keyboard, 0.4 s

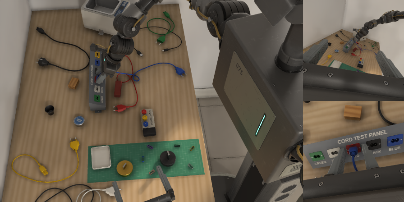R -216 1197 970, -51 86 -4, -8 -1 100, 38. L -32 896 385, -35 7 93, 94 -2 35, 110. Camera 1263, 0 82 58, 100 0 0

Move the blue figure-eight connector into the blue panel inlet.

R> f6
